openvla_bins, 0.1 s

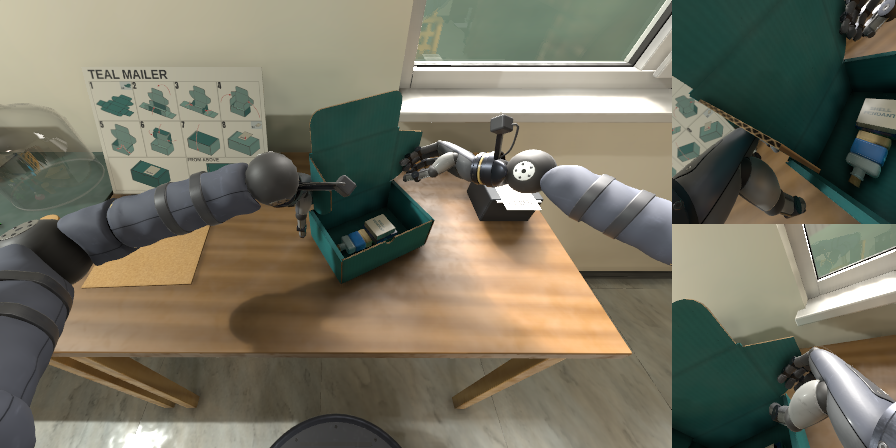R 157 -117 617, -87 30 40, 5 -75 66, 30, tips 15 24 125, 21 70 126, 4 69 125, -13 70 122, -27 72 109. L -67 -20 611, 0 63 78, -5 77 -63, 76, tips 15 -1 125, 23 -93 125, 6 -92 125, -10 -40 66, -21 -39 59. Base. Head 0 49. Camera 1300, 0 -66 -75

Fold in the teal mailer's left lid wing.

127 127 129 128 128 128 81 128 128 128 128 128 128 128 128 128 128 128 128 128 128 128 128 129 129 128 128 128 202 128 128 128 128 128 128 128 128 128 128 128 128 128 128 128 128 128 128 128 128
